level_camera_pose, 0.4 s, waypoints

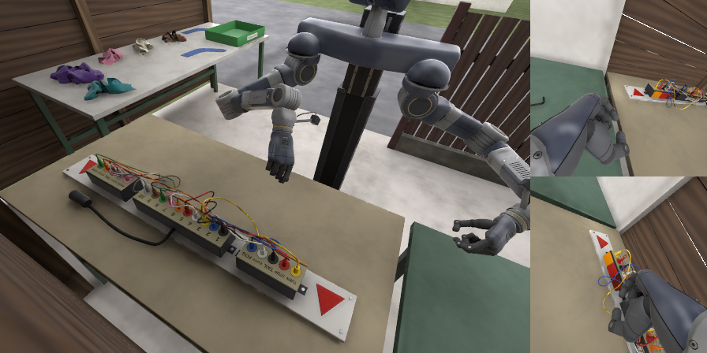R 71 531 547, -20 98 -7, 14 -4 -99, 11, tips 17 28 107, 17 65 108, 6 43 74, -10 40 66, -21 39 59. L 553 562 377, -75 57 34, 42 0 91, 11, tips 17 -29 107, 17 -66 108, 7 -43 74, -10 -40 66, -21 -40 59. Base. Camera 1482, 4 70 72, 100 -6 0
R518633387480598493514496401011t500500500i500500500m500500500r500500500l500500500 L638640344425557534542500591011t500500500i500500500m500500500r500500500l500500500 B500500500

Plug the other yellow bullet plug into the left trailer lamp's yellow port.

R500635404517598496489498401011l500501500 Lt499500499l499500500
